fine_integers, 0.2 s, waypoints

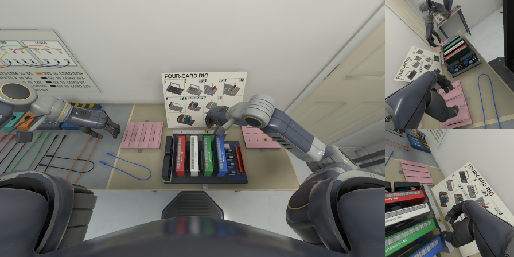R 402 -89 184, 0 0 -100, 81 59 0, 23, tips 15 27 125, 24 66 126, 6 66 125, -10 41 60, -22 40 54. L 351 334 208, 0 0 -100, -18 98 0, 39, tips 15 -20 124, 23 -73 125, 7 -74 125, -10 -40 66, -21 -39 59. Base. Head 0 57. Camera 103 2 645, 54 0 -84, 0 -100 0
40163,-8872,18372,14170,28008,-51,2348,1511,2726,12472,2408,6596,12552,647,6550,12505,-964,4100,6011,-2173,4019,5438,35143,33406,20768,-2760,31274,-10,3889,1488,-1964,12415,2334,-7341,12549,657,-7365,12491,-989,-3983,6611,-2129,-3863,5946,0,0,0,-11,9993

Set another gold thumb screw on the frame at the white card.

38547,-13104,18239,12056,28983,-62,2442,1520,2700,12471,2407,6643,12553,646,6577,12500,-969,4067,6338,-2173,4019,5638,35076,33312,20829,-2759,31268,11,3862,1479,-1984,12414,2331,-7338,12551,659,-7350,12486,-994,-3975,6615,-2052,-3916,5980,-5,14,2,-30,9984
